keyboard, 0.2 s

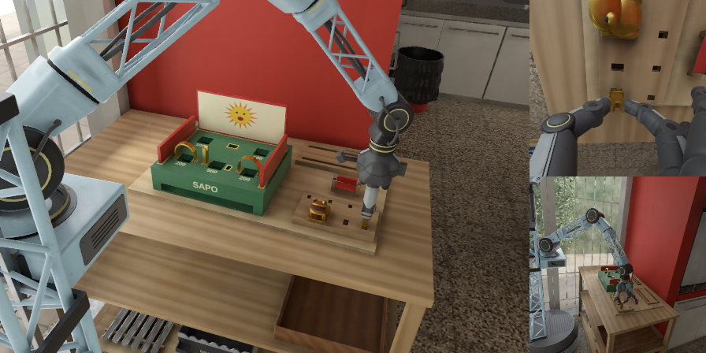R 297 680 885, 1 100 4, 33 -4 94, 14, tips 0 -21 175, 30 111 167, 0 17 177, -30 111 168. Camera 777, 2 56 83, 100 -4 0

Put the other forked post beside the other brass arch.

> a7 r26 w4 x14 index 0 -5 3 ring 0 -5 4
